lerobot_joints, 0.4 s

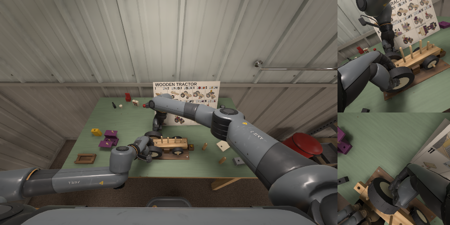R joints 65 10 -77 52 94 -74 46, 494 86 885, -83 12 -54, 56 20 -81, 0, tips 23 44 80, 24 48 124, 6 44 75, -13 40 67. L joints 22 69 -80 135 -11 -56 106, 378 96 926, 1 -27 -96, -100 2 -2, 20, tips 17 -30 123, 25 -66 124, 6 -66 124, -14 -65 121. Torso joints 776. Base. Head 0 50. Camera 128 0 1527, 64 0 -77, 0 -100 0
{"right_j1.pos": 65.4, "right_j2.pos": 9.7, "right_j3.pos": -76.8, "right_j4.pos": 52.3, "right_j5.pos": 94.5, "right_j6.pos": -74.5, "right_j7.pos": 46.4, "right_grip.pos": 0, "right_thumb_x.pos": 23.3, "right_thumb_y.pos": 43.9, "right_thumb_z.pos": 80.5, "right_index_x.pos": 23.5, "right_index_y.pos": 47.5, "right_index_z.pos": 124.0, "right_middle_x.pos": 5.6, "right_middle_y.pos": 43.6, "right_middle_z.pos": 75.0, "right_ring_x.pos": -13.1, "right_ring_y.pos": 40.3, "right_ring_z.pos": 66.5, "left_j1.pos": 22.4, "left_j2.pos": 69.4, "left_j3.pos": -80.3, "left_j4.pos": 135.4, "left_j5.pos": -11.0, "left_j6.pos": -55.5, "left_j7.pos": 105.8, "left_grip.pos": 21, "left_thumb_x.pos": 16.7, "left_thumb_y.pos": -29.6, "left_thumb_z.pos": 123.0, "left_index_x.pos": 25.3, "left_index_y.pos": -66.2, "left_index_z.pos": 124.3, "left_middle_x.pos": 5.6, "left_middle_y.pos": -66.0, "left_middle_z.pos": 123.9, "left_ring_x.pos": -14.2, "left_ring_y.pos": -65.1, "left_ring_z.pos": 121.0, "t1.pos": 776.3, "forward.pos": 0.0, "left.pos": 0.0, "turn_left.pos": 0.0, "pan.pos": 0.1, "tilt.pos": 50.0}

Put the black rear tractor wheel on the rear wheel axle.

{"right_j1.pos": 65.4, "right_j2.pos": 9.8, "right_j3.pos": -76.8, "right_j4.pos": 52.4, "right_j5.pos": 94.5, "right_j6.pos": -74.5, "right_j7.pos": 46.4, "right_grip.pos": 0, "right_thumb_x.pos": 23.8, "right_thumb_y.pos": 44.1, "right_thumb_z.pos": 80.1, "right_index_x.pos": 23.6, "right_index_y.pos": 47.2, "right_index_z.pos": 124.2, "right_middle_x.pos": 5.6, "right_middle_y.pos": 43.3, "right_middle_z.pos": 75.2, "right_ring_x.pos": -13.0, "right_ring_y.pos": 40.5, "right_ring_z.pos": 66.9, "left_j1.pos": 23.4, "left_j2.pos": 69.0, "left_j3.pos": -79.7, "left_j4.pos": 134.5, "left_j5.pos": -9.3, "left_j6.pos": -55.0, "left_j7.pos": 105.1, "left_grip.pos": 5, "left_thumb_x.pos": 18.9, "left_thumb_y.pos": -58.4, "left_thumb_z.pos": 111.1, "left_index_x.pos": 24.3, "left_index_y.pos": -49.4, "left_index_z.pos": 118.9, "left_middle_x.pos": 5.6, "left_middle_y.pos": -59.0, "left_middle_z.pos": 121.6, "left_ring_x.pos": -14.3, "left_ring_y.pos": -59.7, "left_ring_z.pos": 119.2, "t1.pos": 776.3, "forward.pos": 0.1, "left.pos": 0.0, "turn_left.pos": 0.0, "pan.pos": 0.1, "tilt.pos": 50.0}
